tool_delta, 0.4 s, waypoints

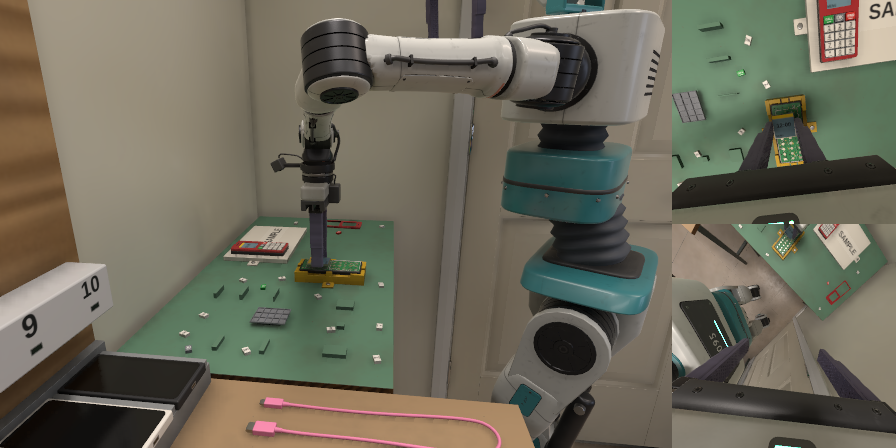R 263 -116 1027, 10 99 6, -47 -1 88, 128. L -36 340 842, 0 100 -1, 12 1 99, 39. Base. Camera 388, 0 30 95, 100 0 0

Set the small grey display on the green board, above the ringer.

R500499500 L504507503499500500497 B500500500
